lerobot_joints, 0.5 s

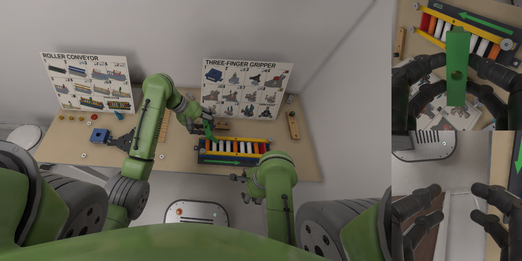R joints -7 -59 43 131 66 -155 76, 214 -174 151, 1 -1 -100, 100 -5 1, 33, tips 18 -24 147, 18 24 147, -18 25 147, -18 -24 147. L joints -10 -34 83 64 86 -131 -2, 418 -4 226, -2 -61 -79, -30 76 -57, 18, tips 18 17 145, 18 -17 145, -18 -17 145, -18 17 145. Torso joints 753. Base. Camera 89 17 802, 47 3 -88, 8 -100 1
{"right_j1.pos": -7.4, "right_j2.pos": -58.8, "right_j3.pos": 43.4, "right_j4.pos": 130.9, "right_j5.pos": 65.8, "right_j6.pos": -155.0, "right_j7.pos": 76.1, "right_grip.pos": 26, "right_thumb_x.pos": 18.2, "right_thumb_y.pos": -24.3, "right_thumb_z.pos": 146.8, "right_index_x.pos": 18.4, "right_index_y.pos": 24.3, "right_index_z.pos": 146.7, "right_middle_x.pos": -18.4, "right_middle_y.pos": 24.5, "right_middle_z.pos": 146.8, "right_ring_x.pos": -18.4, "right_ring_y.pos": -24.5, "right_ring_z.pos": 146.6, "left_j1.pos": -9.6, "left_j2.pos": -33.7, "left_j3.pos": 83.1, "left_j4.pos": 64.0, "left_j5.pos": 85.7, "left_j6.pos": -131.3, "left_j7.pos": -2.4, "left_grip.pos": 14, "left_thumb_x.pos": 18.5, "left_thumb_y.pos": 17.3, "left_thumb_z.pos": 145.4, "left_index_x.pos": 18.4, "left_index_y.pos": -16.9, "left_index_z.pos": 145.1, "left_middle_x.pos": -18.4, "left_middle_y.pos": -17.1, "left_middle_z.pos": 145.2, "left_ring_x.pos": -18.4, "left_ring_y.pos": 17.0, "left_ring_z.pos": 145.4, "t1.pos": 753.3, "forward.pos": 0.0, "left.pos": 0.0, "turn_left.pos": 0.0}

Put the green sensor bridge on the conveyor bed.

{"right_j1.pos": -8.4, "right_j2.pos": -59.1, "right_j3.pos": 43.5, "right_j4.pos": 131.1, "right_j5.pos": 65.5, "right_j6.pos": -154.8, "right_j7.pos": 77.0, "right_grip.pos": 26, "right_thumb_x.pos": 18.2, "right_thumb_y.pos": -24.4, "right_thumb_z.pos": 147.3, "right_index_x.pos": 18.4, "right_index_y.pos": 24.3, "right_index_z.pos": 147.3, "right_middle_x.pos": -18.4, "right_middle_y.pos": 25.2, "right_middle_z.pos": 146.6, "right_ring_x.pos": -18.4, "right_ring_y.pos": -25.2, "right_ring_z.pos": 146.9, "left_j1.pos": -9.3, "left_j2.pos": -34.3, "left_j3.pos": 83.1, "left_j4.pos": 64.6, "left_j5.pos": 85.8, "left_j6.pos": -131.3, "left_j7.pos": -2.7, "left_grip.pos": 3, "left_thumb_x.pos": 18.5, "left_thumb_y.pos": 1.7, "left_thumb_z.pos": 138.8, "left_index_x.pos": 18.4, "left_index_y.pos": 4.7, "left_index_z.pos": 135.5, "left_middle_x.pos": -18.4, "left_middle_y.pos": 5.4, "left_middle_z.pos": 135.4, "left_ring_x.pos": -18.4, "left_ring_y.pos": -5.9, "left_ring_z.pos": 135.4, "t1.pos": 753.3, "forward.pos": 53.7, "left.pos": -105.3, "turn_left.pos": -0.1}
